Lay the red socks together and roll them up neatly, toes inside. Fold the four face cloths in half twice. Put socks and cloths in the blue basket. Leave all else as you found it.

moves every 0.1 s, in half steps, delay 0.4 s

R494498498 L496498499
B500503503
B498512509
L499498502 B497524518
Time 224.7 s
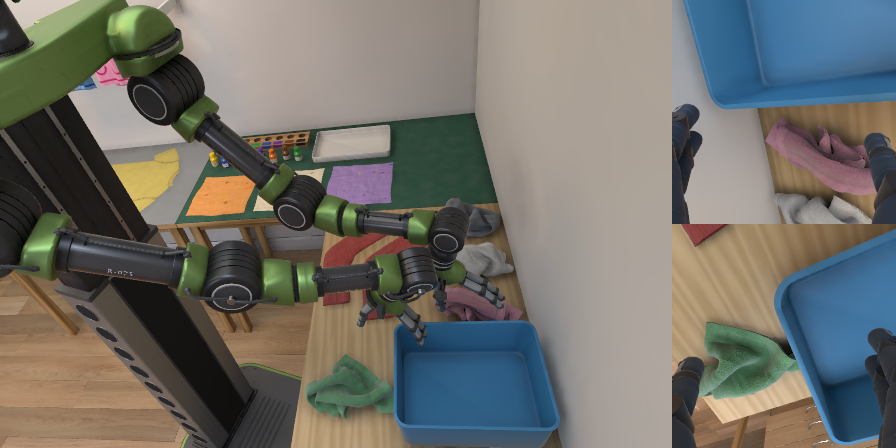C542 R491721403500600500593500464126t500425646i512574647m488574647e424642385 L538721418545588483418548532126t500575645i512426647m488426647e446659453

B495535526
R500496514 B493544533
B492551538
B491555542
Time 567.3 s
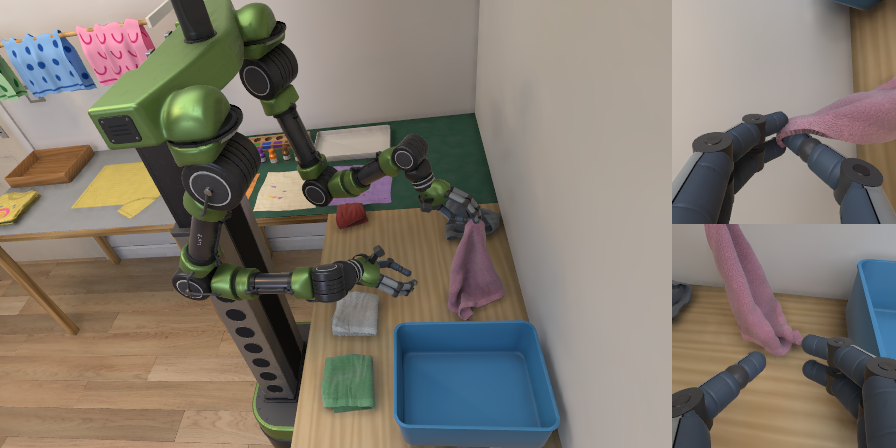C542 R504723442586550508514493401028t500477646i512522646m488522647e374694438 L550701470578541453460591513000t500507646i512495648m488495647e448705528

L485442519489482488500
L486442517489482488500
L487440518489482488500
L489440516491482489500
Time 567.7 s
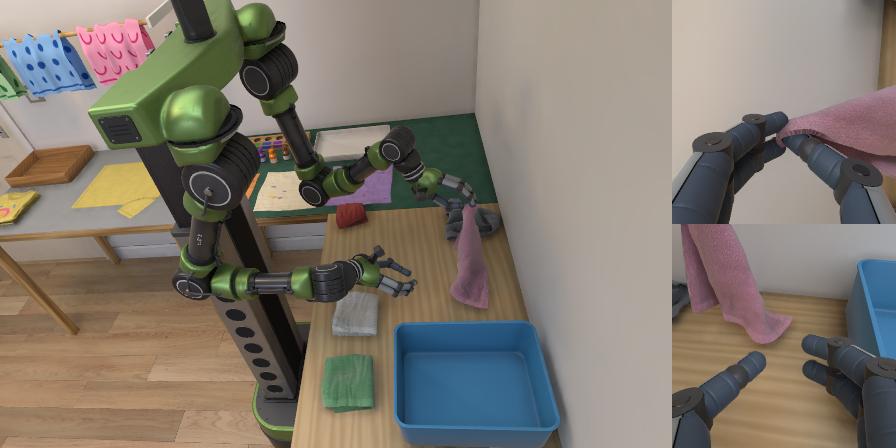C542 R504723442586550508514493401028t500477646i512522646m488522647e374694438 L548690474585533460465594504000t500507646i512495648m488495647e446706529

L488440514491482489500
L488440511492482487500
L489444509492482487500
L493460507494486491500
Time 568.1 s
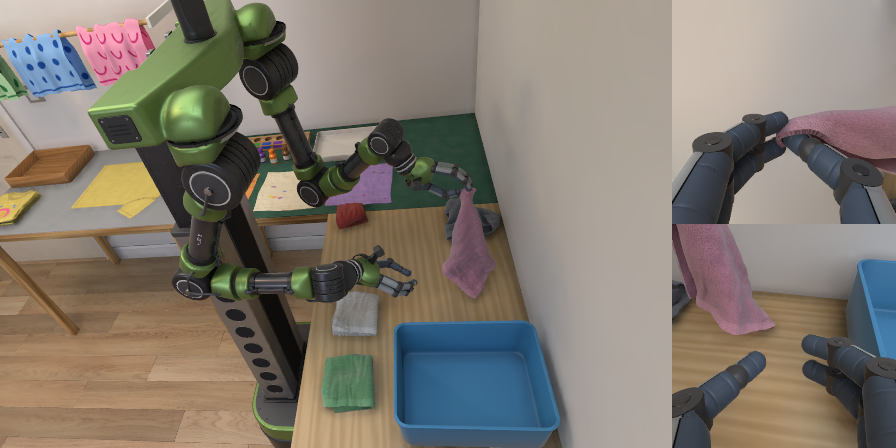C542 R504723442586550508514493401028t500477646i512522646m488522647e374694438 L546680477591525468472596495000t500507646i512495648m488495647e444706529

L495480504
L498492503
hold
hold
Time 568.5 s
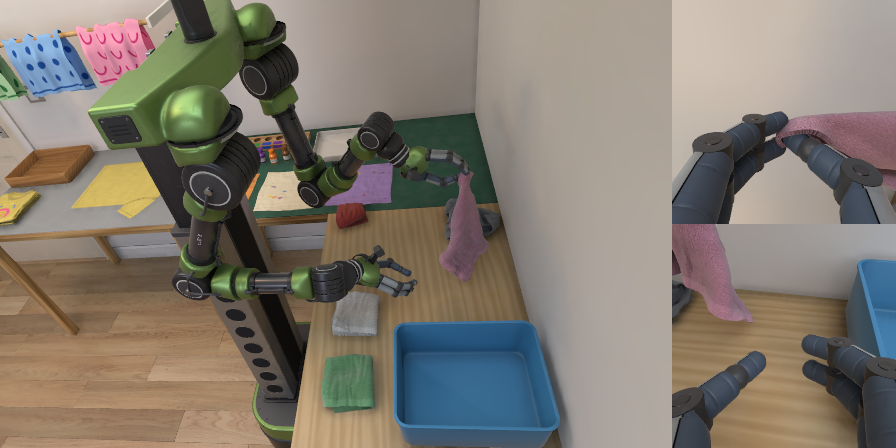C542 R504723442586550508514493401028t500477646i512522646m488522647e374694438 L544669479596516478481597487000t500507646i512495648m488495647e445706527

hold
hold
hold
hold
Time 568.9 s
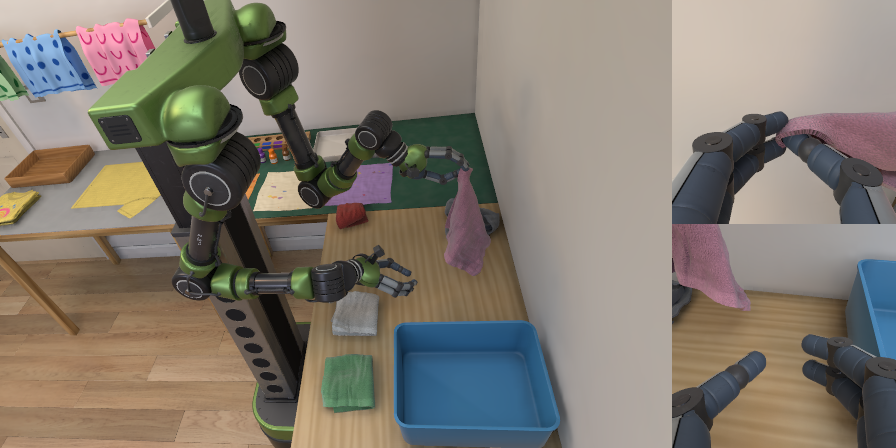C542 R504723442586550508514493401028t500477646i512522646m488522647e374694438 L544668480596516479481597486000t500507646i512495648m488495647e445705527

hold
hold
hold
hold
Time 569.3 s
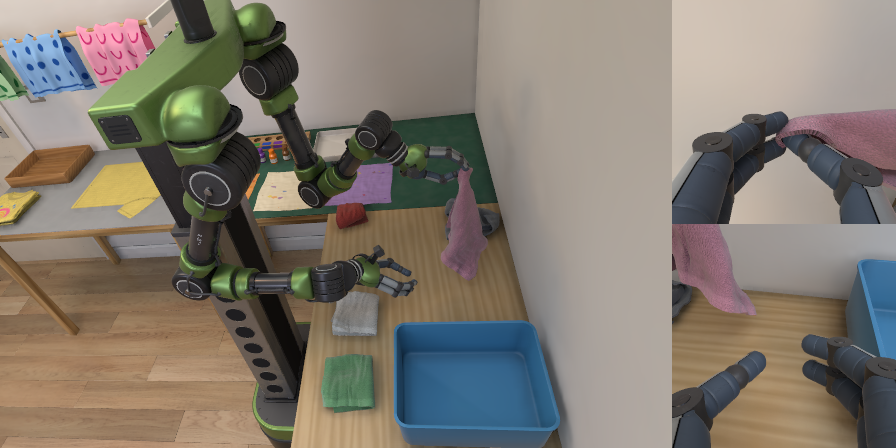C542 R504723442586550508514493401028t500477646i512522646m488522647e374694438 L544668480596516479481597486000t500507646i512495648m488495647e445705527

hold
hold
hold
hold
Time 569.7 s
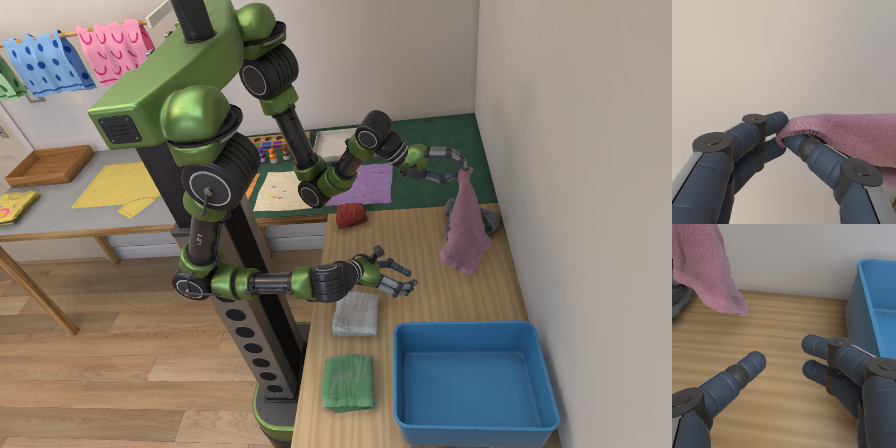C542 R504723442586550508514493401028t500477646i512522646m488522647e374694438 L544668480596516479481597486000t500507646i512495648m488495647e445705527

hold
hold
hold
hold
